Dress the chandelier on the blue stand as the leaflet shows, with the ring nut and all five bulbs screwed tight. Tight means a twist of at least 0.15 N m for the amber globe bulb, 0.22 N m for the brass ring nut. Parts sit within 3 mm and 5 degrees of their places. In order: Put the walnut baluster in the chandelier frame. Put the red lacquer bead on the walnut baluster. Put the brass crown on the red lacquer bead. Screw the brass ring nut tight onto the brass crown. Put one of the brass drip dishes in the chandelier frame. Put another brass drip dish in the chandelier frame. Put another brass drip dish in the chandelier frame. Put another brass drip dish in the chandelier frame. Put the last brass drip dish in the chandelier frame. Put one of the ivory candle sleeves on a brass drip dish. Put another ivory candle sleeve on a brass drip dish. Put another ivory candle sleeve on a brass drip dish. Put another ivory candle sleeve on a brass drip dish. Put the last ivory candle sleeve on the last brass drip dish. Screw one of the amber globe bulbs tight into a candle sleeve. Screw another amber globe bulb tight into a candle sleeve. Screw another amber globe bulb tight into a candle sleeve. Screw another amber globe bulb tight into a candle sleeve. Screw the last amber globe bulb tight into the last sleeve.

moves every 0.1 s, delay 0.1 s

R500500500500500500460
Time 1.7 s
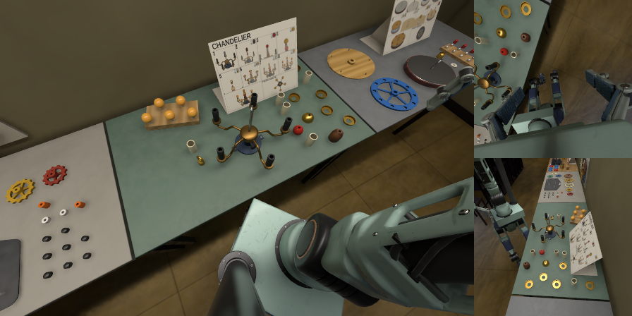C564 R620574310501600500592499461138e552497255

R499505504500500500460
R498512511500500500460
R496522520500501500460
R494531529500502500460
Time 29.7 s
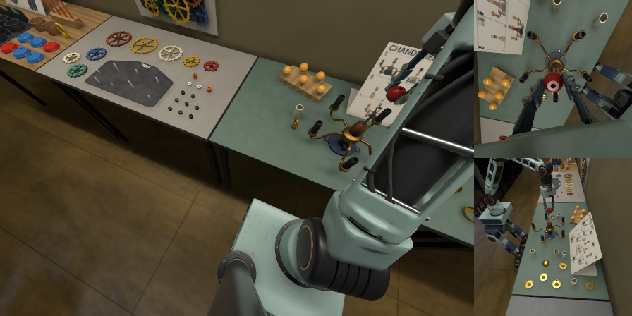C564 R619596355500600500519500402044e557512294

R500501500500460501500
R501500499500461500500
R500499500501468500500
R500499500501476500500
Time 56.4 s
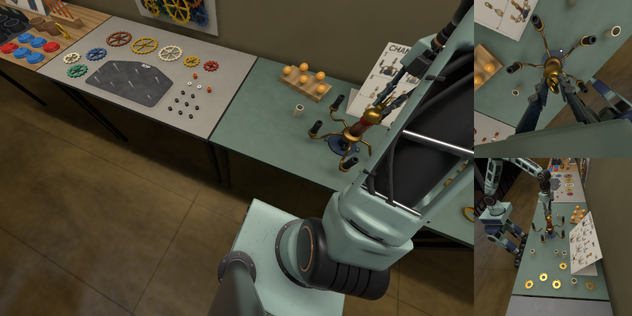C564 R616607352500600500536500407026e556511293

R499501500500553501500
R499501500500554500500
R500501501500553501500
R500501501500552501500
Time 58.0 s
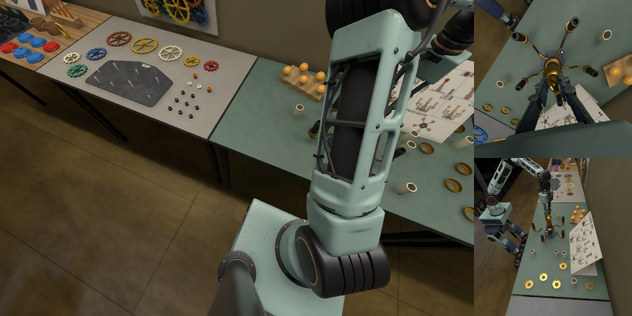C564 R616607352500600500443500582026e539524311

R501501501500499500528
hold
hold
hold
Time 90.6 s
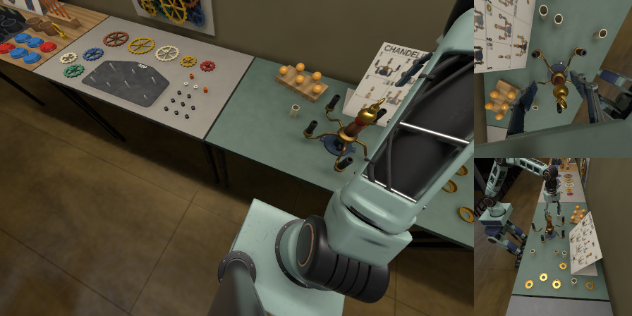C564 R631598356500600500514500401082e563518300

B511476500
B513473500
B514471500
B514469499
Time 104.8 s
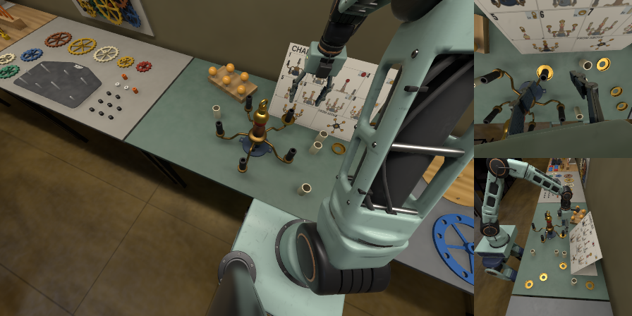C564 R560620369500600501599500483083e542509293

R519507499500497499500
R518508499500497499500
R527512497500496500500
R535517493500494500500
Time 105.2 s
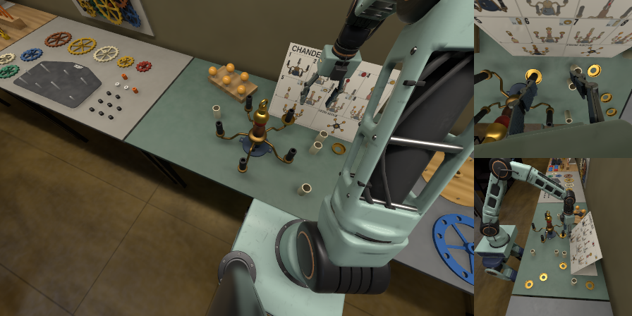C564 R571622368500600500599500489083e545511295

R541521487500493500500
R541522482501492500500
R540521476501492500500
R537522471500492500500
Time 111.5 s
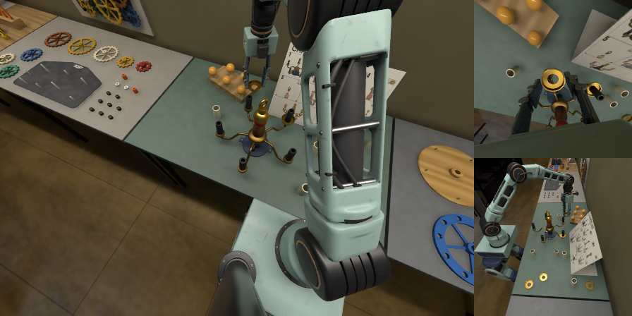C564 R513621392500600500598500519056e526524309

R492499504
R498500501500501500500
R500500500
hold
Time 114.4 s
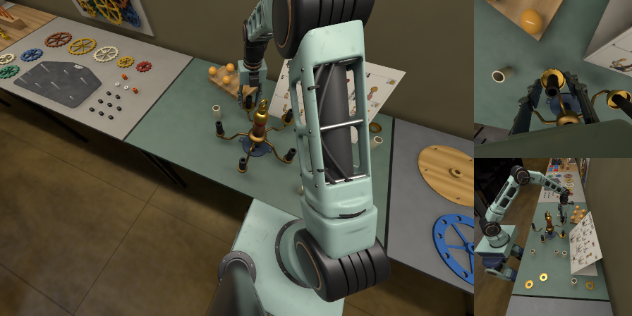C564 R510645387500600500598500518056e523529313

hold
R500500500
hold
hold
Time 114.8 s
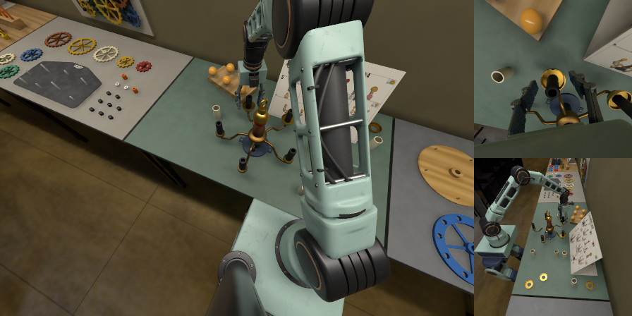C564 R510645386500600500598500518078e523529313

R500490500
R500479500501499500500
R502465499501498500500
R504455496501498500500
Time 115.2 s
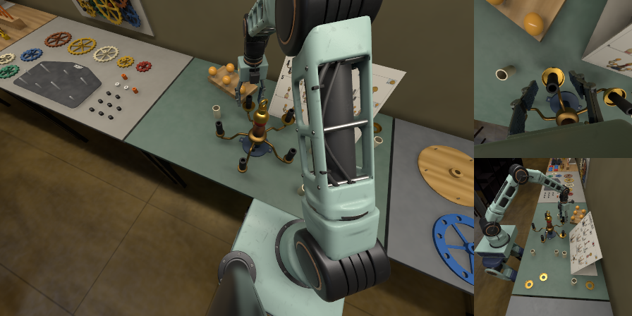C564 R510639386500600501598500519078e523527311

R510448493501498501500e506476477
R516450488501497501504e509475475
R524455483501497500500
R532464478501497500500
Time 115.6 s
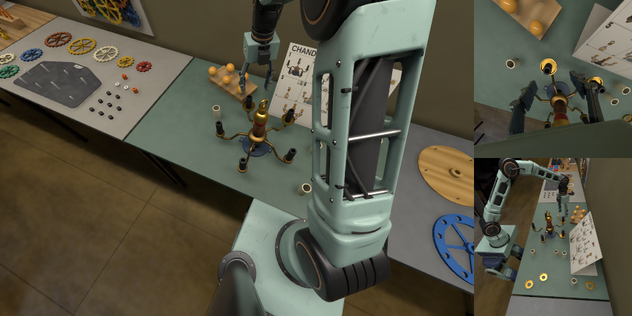C564 R515618383499600503597501523082e527517301

R538475474500497500500
R542484471500498500500
R544493469500498500500
R545499468501497500500
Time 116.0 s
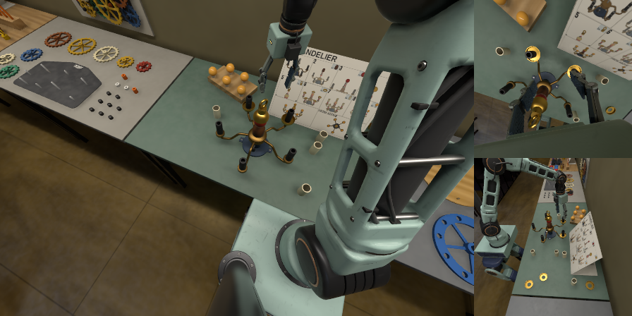C564 R533608371498600505596500527082e535507287

R546503469501497500500
R547505470501498500500
R548506472500498500500
R549506475500497500500
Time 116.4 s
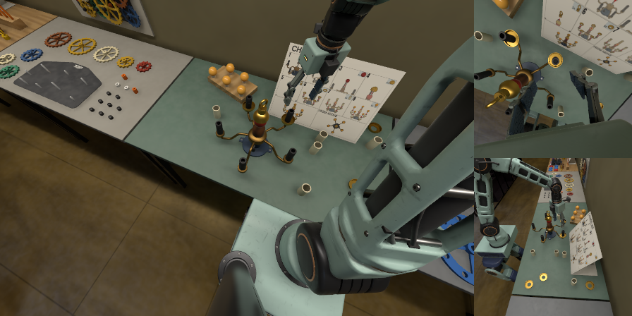C564 R553609358497600507595500530082e542501276

R552506479501497500500
R551506483501498500500
R553506488501498500500
R555507491501497500500
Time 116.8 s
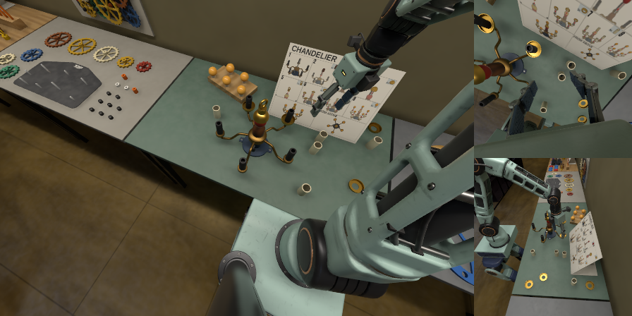C564 R576612350496600509594500534082e548500273

R555507496501497500500
R555506501501498500500
R555506506501498500500
R555506509501498500500e524517525
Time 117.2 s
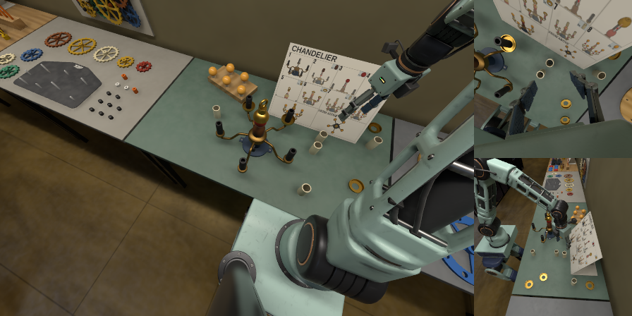C564 R600614350495599510592501538082e556503279

R554506513502497499500
R552506517502497499500
R552506519502498500500
R553507520502498500500
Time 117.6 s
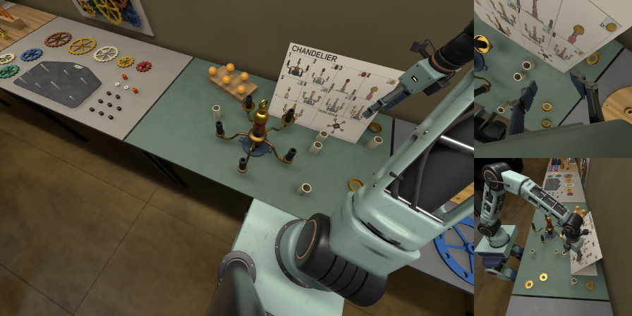C564 R623617356494599511591501542082e568512290

R551508520502498500500
R550510519502497500500
R548518519502497499500
R543527517502498499500
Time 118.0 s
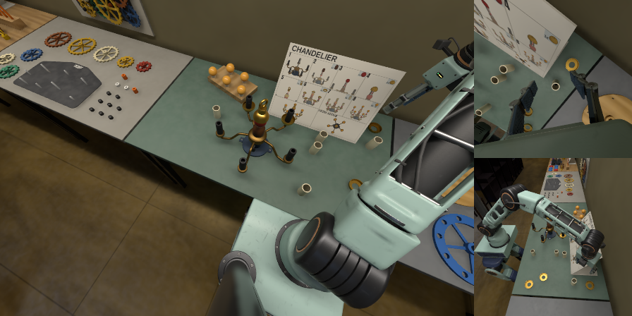C564 R645621365492599512589501546082e585528300

R535538515502498500500
R526544511502498500500
R516545507502498500500
R507541504502498499500
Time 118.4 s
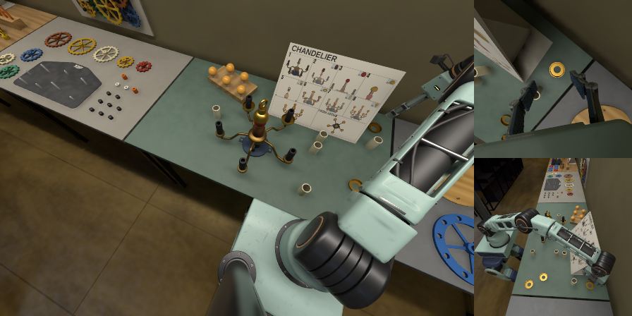C564 R659638371491599513587502549082e599550305

R502530502502499499500
R500519501
R500509501
hold
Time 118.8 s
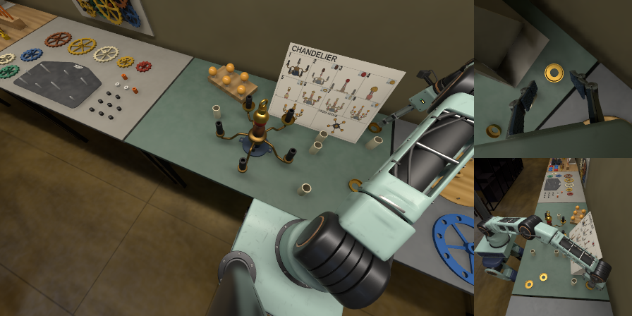C564 R660650372491598515586501551082e602558306

R499500500
hold
hold
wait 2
R500508502
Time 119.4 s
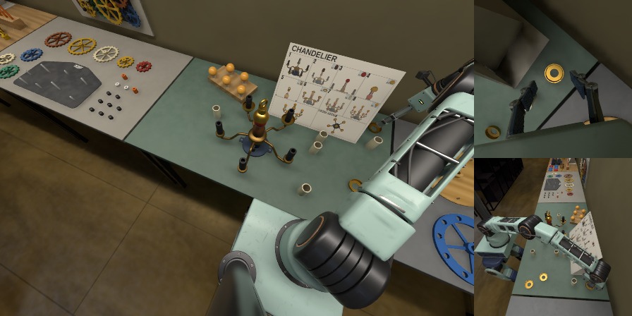C564 R660650372491598515586500551082e602557306

R501517503
R500526504
R499528504
R498523504
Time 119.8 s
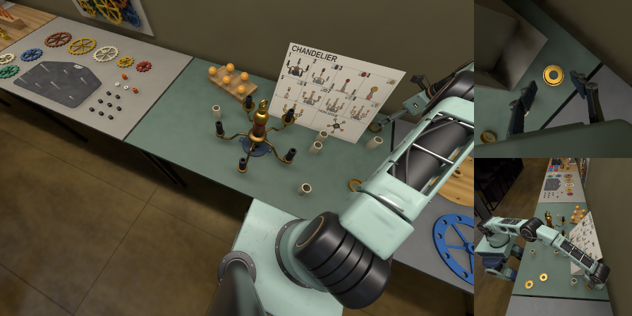C564 R660655372491598515586500551082e603562307

R499516503
R500508501
hold
hold
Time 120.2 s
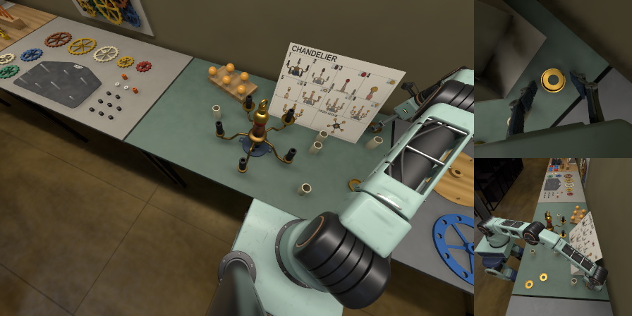C564 R660664374491598515586500551082e604567308

R500499500500500500469
hold
R500500500
hold
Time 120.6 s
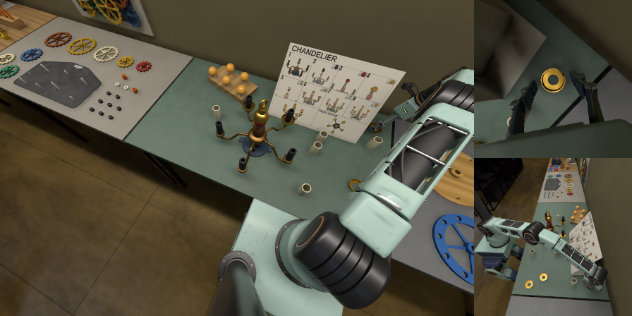C564 R660664374491598515586500551077e604567308

hold
hold
hold
R500500500500500500493
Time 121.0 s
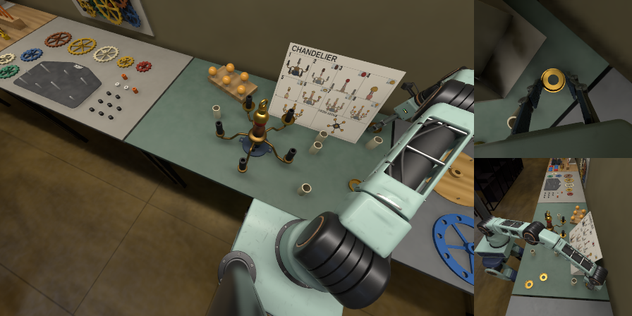C564 R660664374491598515586500551057e604567308

R500500500500500500504
hold
hold
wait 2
R500490500
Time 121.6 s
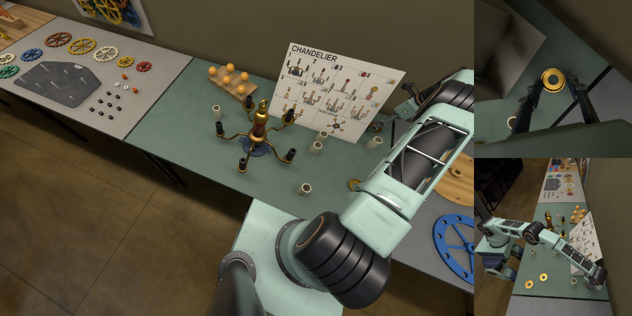C564 R660664374491598515586500551057e604567308

R499479499500499500500
R496464494e491471498
R492458487500499500500
R486458476500499500500
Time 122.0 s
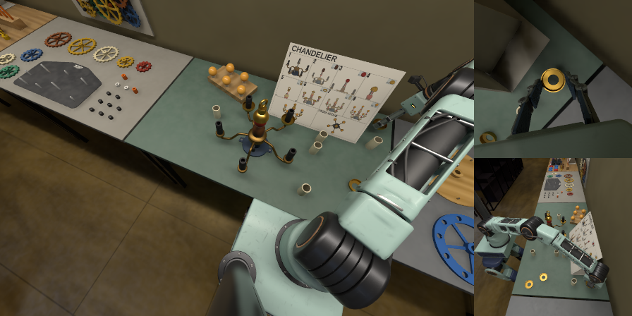C564 R659653372491598515586500552057e602560307

R478468465
R472480458499499501500
R468490456499498501500
R463496460
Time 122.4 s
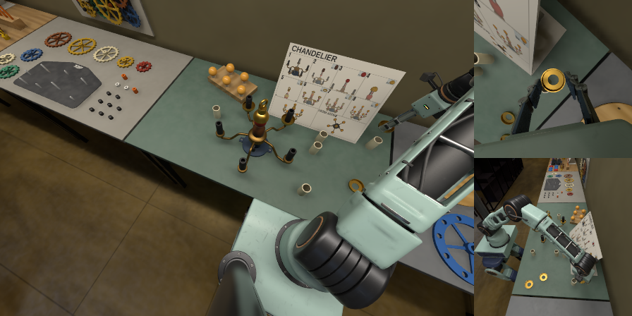C564 R651641359491598516585499552057e594535300

R457498466499499500500
R450498479499498500500
R446498493e470477494
R445498505e469483499
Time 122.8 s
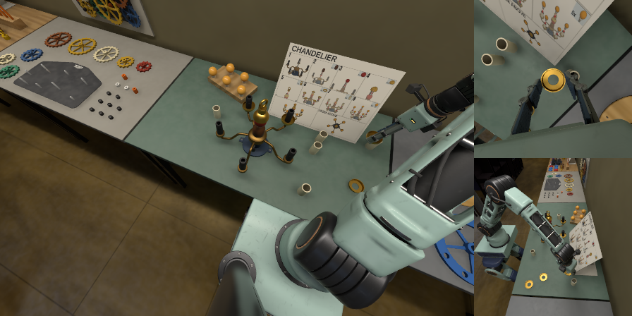C564 R630640344491598516584499555057e583519290

R447498513499499501500e473488501
R452499515
R459499513500499501500
R470499510
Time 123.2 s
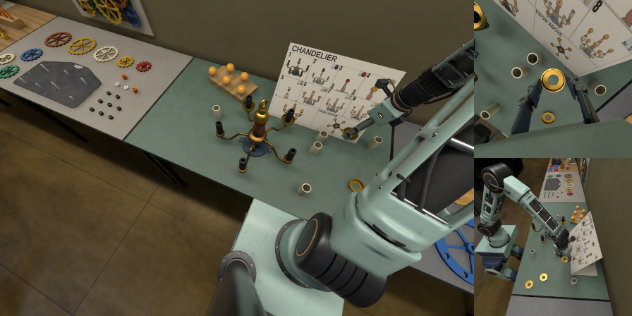C564 R608639348491598515583500555057e571513289

R481499506
R492499503
R498500501500499500500
R500500500
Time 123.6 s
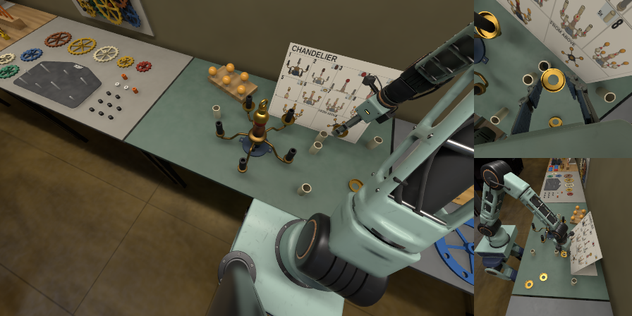C564 R601639351490598515583500556057e567511289

hold
B499500500
B492498500
B478495500
B463492500
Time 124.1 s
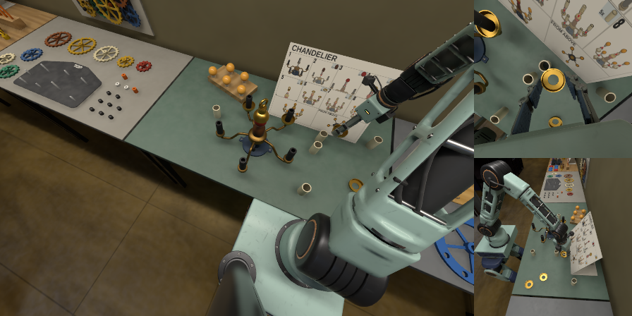C564 R600639350490598515583500556057e567511289

B452490499
B446488499
B445488500
B449489500
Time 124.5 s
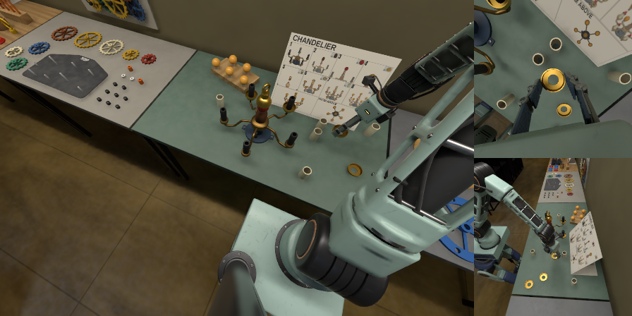C564 R601639351490598515583500556057e567511289

B458491499
B470493499
B486497500
hold
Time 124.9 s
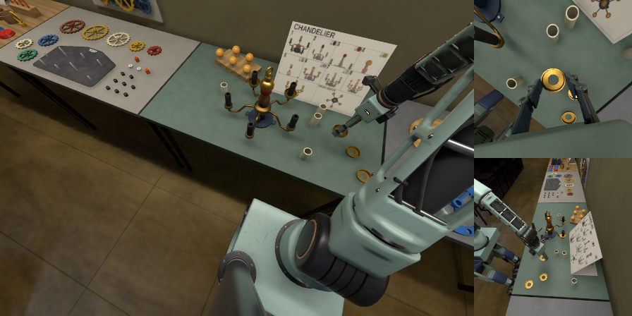C564 R601639351490598516583499556057e567511290

hold
hold
hold
hold
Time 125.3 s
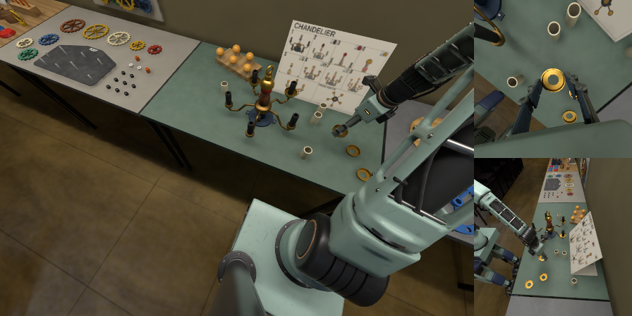C564 R600639351490598515583500556057e567511289

R491496500
R481492500
R468486500500499500500
R458482501
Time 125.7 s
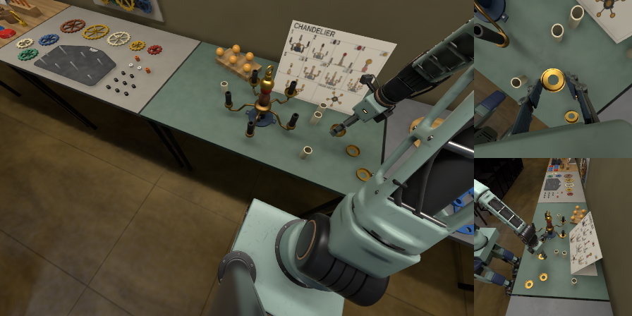C564 R597637351490598515583499556057e564509288

R452480500499499500500
R450479500
R449479500499498501500
R449479501
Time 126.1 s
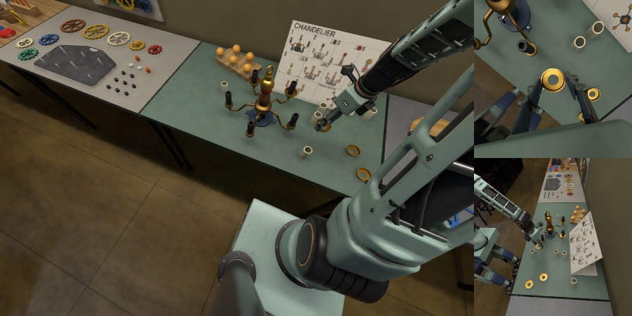C564 R577629350491598515582499557057e554503280

R450478503
R449478505500499500500
R450478508500498500500
R451478512
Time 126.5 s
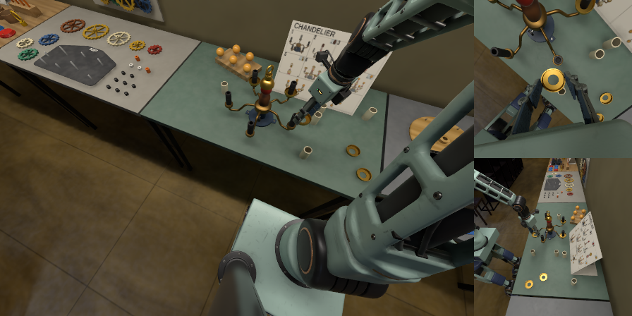C564 R555619351491598514581499559057e546499271

R453477515500499501500
R453477518500499501500
R454477522500499501500
R456478525500498501500
